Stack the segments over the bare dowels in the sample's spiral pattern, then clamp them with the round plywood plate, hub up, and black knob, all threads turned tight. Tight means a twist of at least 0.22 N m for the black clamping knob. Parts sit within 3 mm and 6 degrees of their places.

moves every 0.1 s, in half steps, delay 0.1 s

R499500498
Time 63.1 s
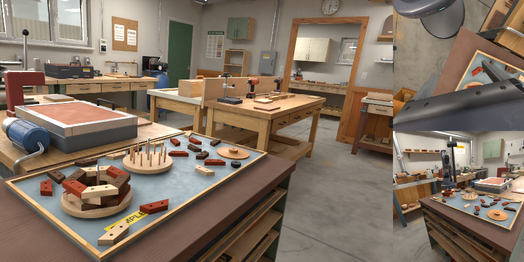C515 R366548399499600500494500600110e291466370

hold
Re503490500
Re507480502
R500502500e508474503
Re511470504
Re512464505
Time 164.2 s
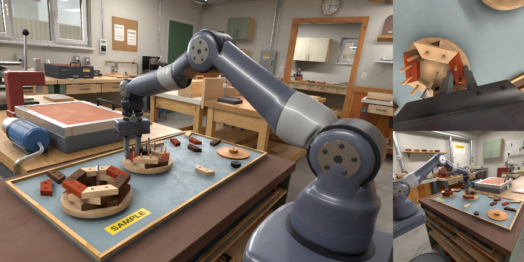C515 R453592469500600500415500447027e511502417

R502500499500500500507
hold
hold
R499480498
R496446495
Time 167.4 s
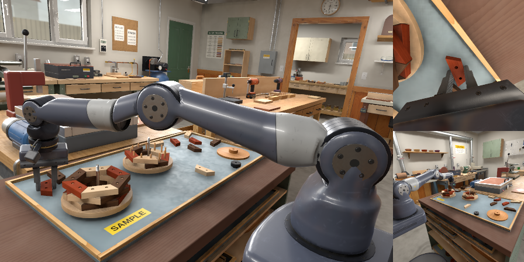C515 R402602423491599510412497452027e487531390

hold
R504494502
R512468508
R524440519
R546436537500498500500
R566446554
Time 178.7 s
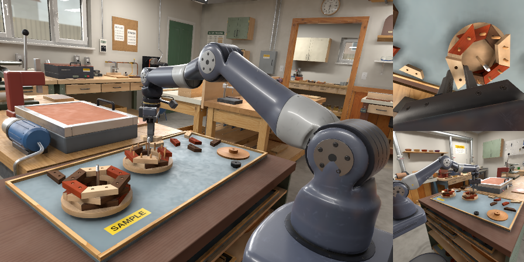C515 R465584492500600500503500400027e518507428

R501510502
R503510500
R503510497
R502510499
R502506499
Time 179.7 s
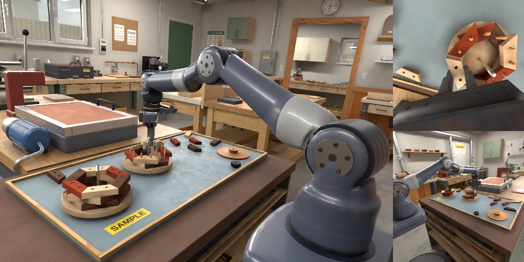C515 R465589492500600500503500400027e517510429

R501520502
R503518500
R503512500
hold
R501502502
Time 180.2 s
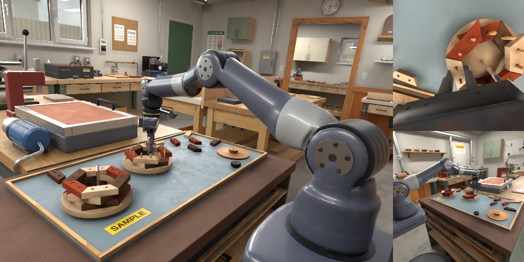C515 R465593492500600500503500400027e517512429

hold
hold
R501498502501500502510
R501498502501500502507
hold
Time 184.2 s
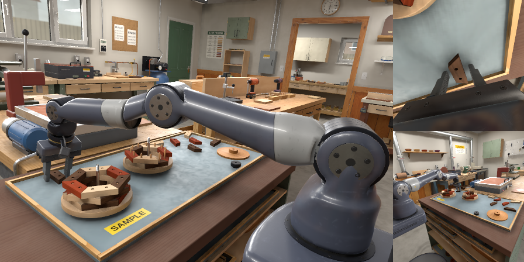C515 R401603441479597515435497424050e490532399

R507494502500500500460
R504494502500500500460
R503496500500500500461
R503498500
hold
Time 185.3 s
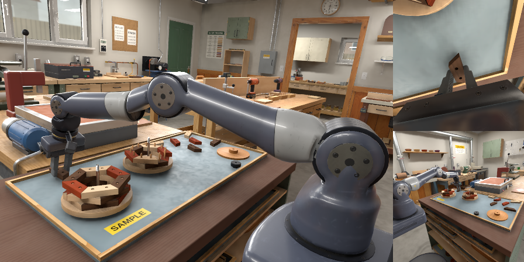C515 R405597443479597513444499417027e493519401

R554474519500464494500
R555474521500464494500
R558478521499466493500
R558478521498464494500
R555478521499464496500
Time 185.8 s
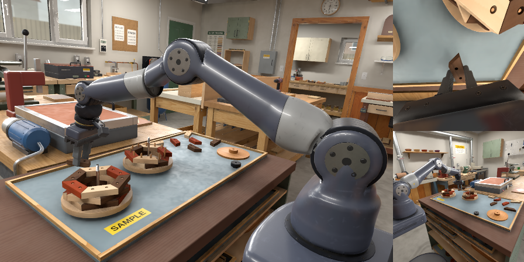C515 R420591448481598505474500403027e501505405

R557478522500464497500
R557478522500464497500
R558480521497464497500
R558482521497464497500
R558482521499464498500
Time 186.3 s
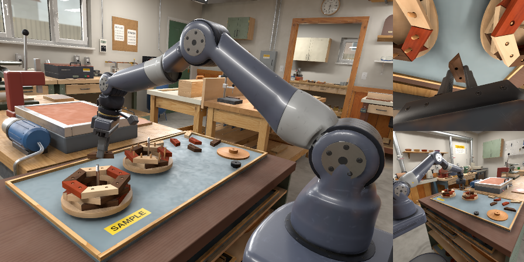C515 R435586454483598498509499400027e509495409

R555482521499464498500
R558482521499464498500
R558484521497466500500
R560484522498464501500
R557486522498464501500
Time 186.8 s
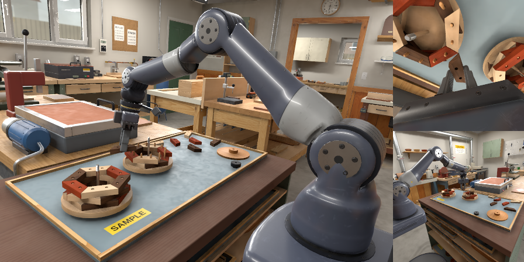C515 R450581459485598490542498409027e518489413

R558486521497464503500
R560486522497464503500
R558488521497466503500
R558490521497464503500
R561494521497464503500
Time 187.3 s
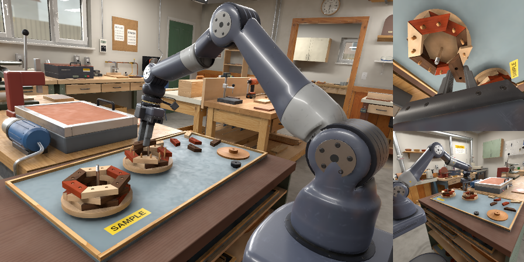C515 R468578466487597482572497431027e525486418

R558502521497464503500
R554508519498466504500
R537520512498476504500
R521526506498484501500
R507518502
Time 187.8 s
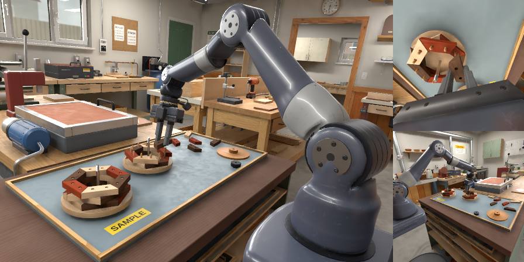C515 R479581470489597477587499451027e529487422

R503504500500498500500
hold
hold
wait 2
R500500497
hold
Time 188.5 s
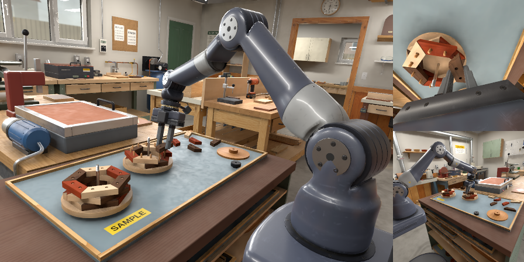C515 R479583470489597476588498453027e529487423

hold
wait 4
R500500497501500504500
R500504497501500507500
R502506499
R500508500
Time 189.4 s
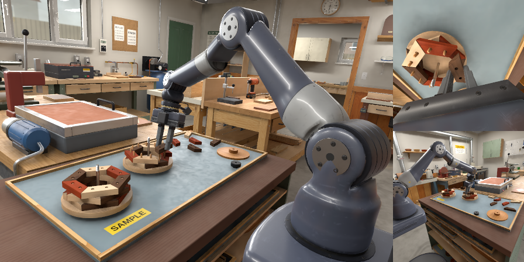C515 R479584469486596477588501453027e530487423

R502510499501500502500
R502512499
hold
hold
hold
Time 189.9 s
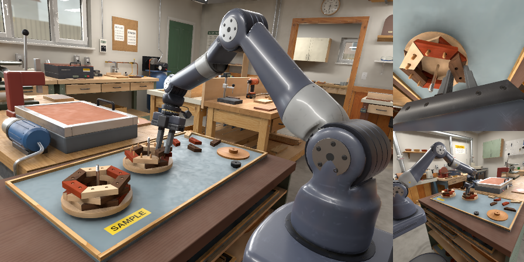C515 R479586470486596477588502453027e529488423

R503506497
R503514497
R503520497
R504520499
R504518499
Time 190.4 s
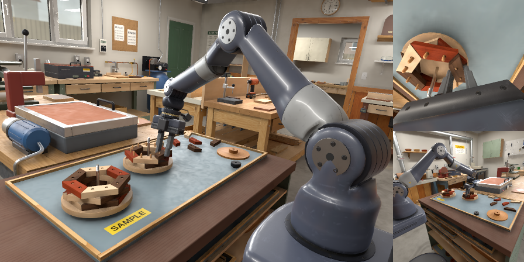C515 R479591469485596477588502453027e529489424

R504514499
hold
hold
hold
R503500497499500498510
R503500497499500498507
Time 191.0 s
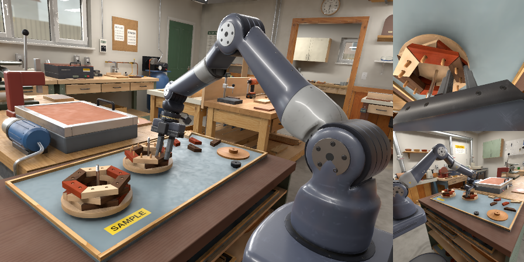C515 R479592470486596477588502453027e528490425

R503500497500500500500
hold
R501478502503498500500
R500442503507498499500
R492416512516496500500
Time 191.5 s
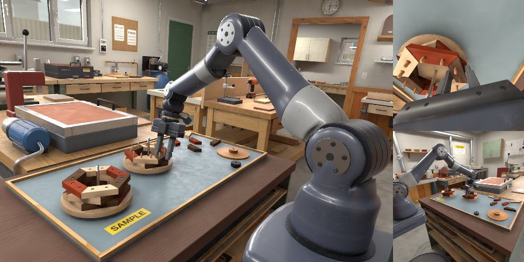C515 R479587470486597479589503454034e529487423

R478408527526492499500
R459420547533488498500
R442438564536488495500
R433460575534488494500
R428478582534488494500
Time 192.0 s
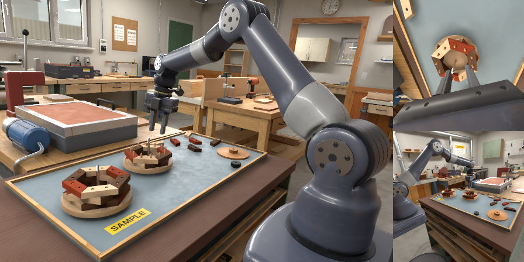C515 R469569482490599504592510463034e525487418

R427492583536488495500
R427504583536488495500
R433516575534490494500
R444528563529492493500
R463526540520494496500
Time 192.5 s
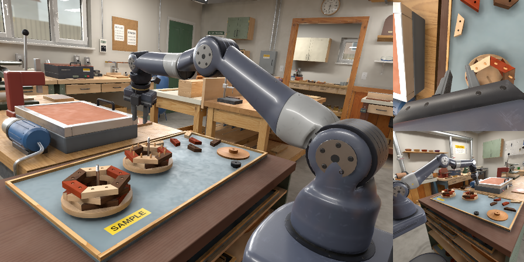C515 R449570504495594534596513477034e510515424

R486514518
hold
hold
hold
hold
hold
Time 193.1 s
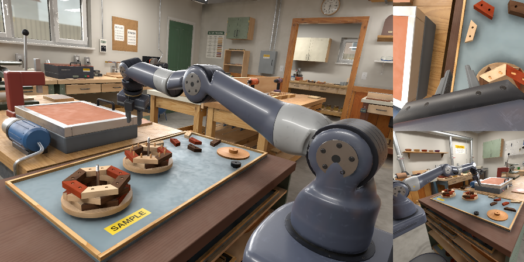C515 R446572508496592539597513480034e509521425

B500495500
B500485500
B501474501
B501464501
B501456501
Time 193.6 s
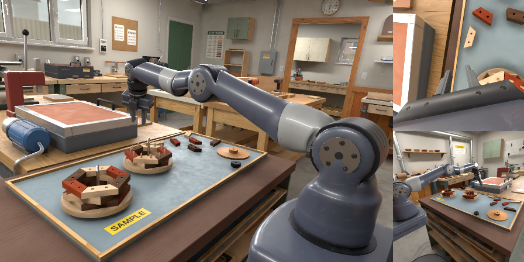C515 R453572517496592539597513480034e515521433

B501448501
B502442501
B502437501
B502435501
B502433501
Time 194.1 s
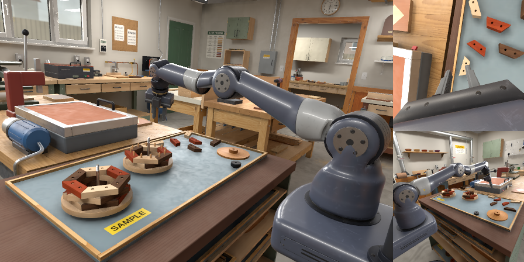C515 R471572540496592539597513480034e534521458

B502433501
B502435501
B501440501
B501446501
B501453501
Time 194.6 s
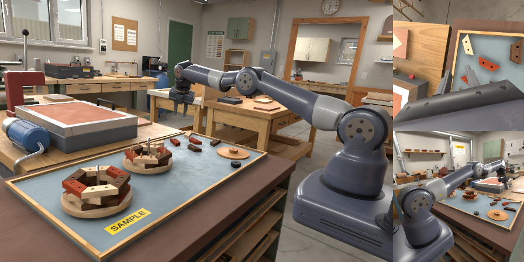C515 R493572569495592539597513481034e555521485

B501461501
B501469501
B501480500
B501491500
hold
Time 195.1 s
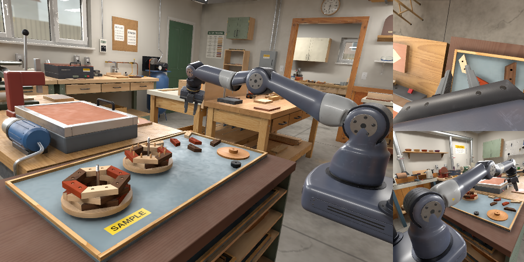C515 R500572579495592539597513481034e564521497

hold
hold
hold
hold
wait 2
R503514500502500499504
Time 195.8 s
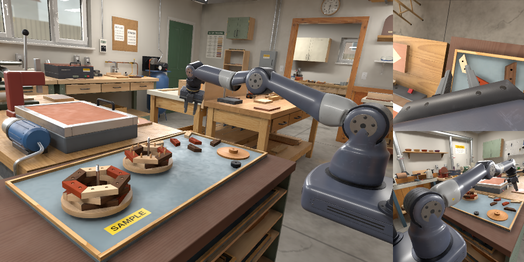C515 R500572578495592539597513481034e563521496

R503534503504500499500
R501562504507500496500
R500578506507502496500
R500580506507502496500
R502564506507500499500
